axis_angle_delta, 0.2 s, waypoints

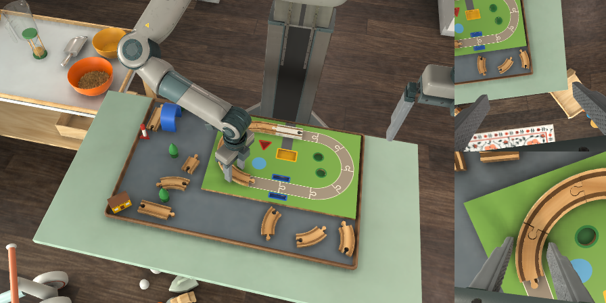R 502 -123 40, 0 0 -100, -89 46 0, 52. L 648 281 550, 0 0 -100, 0 100 0, 128. Base. Camera 1173 9 1203, -53 -12 -84, -22 98 -1

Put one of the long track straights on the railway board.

right position: -1.6 -2.4 4.4; rotation: 0.00 0.01 1.00 11.0; gripper: 6.6
left position: 0.0 0.0 0.0
base: 0.0 0.0 0.0
